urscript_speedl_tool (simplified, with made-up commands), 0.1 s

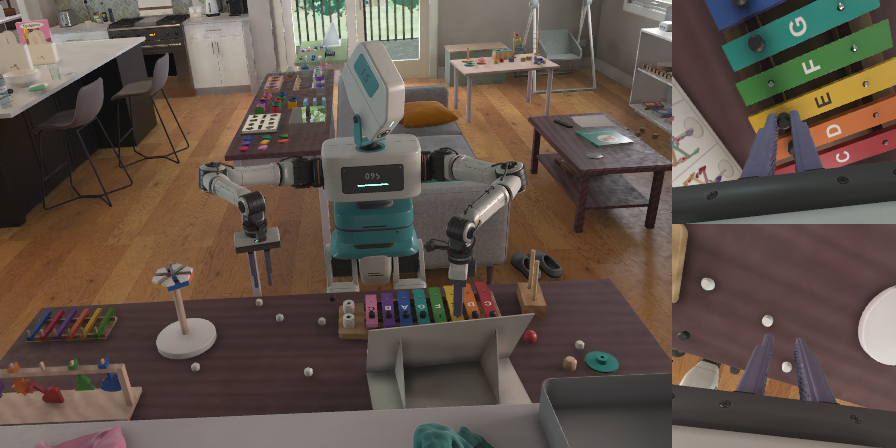R -284 941 1524, 0 100 0, -98 0 -18, 29. L 282 1010 1422, 0 100 0, 26 0 96, 17. Base. Camera 1830, -3 45 89, 100 7 0

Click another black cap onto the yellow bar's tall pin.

right: speedl(in_tool([0.000, 0.000, 0.000, 0.00, 0.00, 0.00]), a=5)
right: rq_move(197)
left: speedl(in_tool([-0.001, -0.003, 0.054, 0.00, 0.00, 0.00]), a=5)
left: rq_move(253)
set_base([0.000, 0.000, 0.00])
